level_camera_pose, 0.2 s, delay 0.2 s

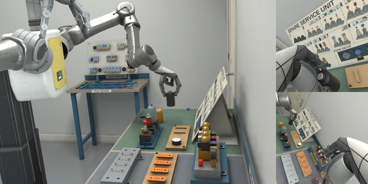R -216 13 856, 0 100 0, 93 0 36, 104, tips 9 -10 133, 25 112 135, 7 113 135, -11 113 131. L 132 361 1394, 1 100 -1, -99 1 -15, 36, tips 14 -24 134, 26 -76 135, 7 -76 135, -11 -45 61. Base. Camera 535, -2 24 97, 100 8 0
R446503464500600500593500536104t500500500i500500500m500500500r500500500 L533590598501600499401501485036t500500500i500500500m500500500r500500500 B500500500

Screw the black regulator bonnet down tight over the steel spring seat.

L518581582500600500409500458021t501490498i499506499m500505498r500498499
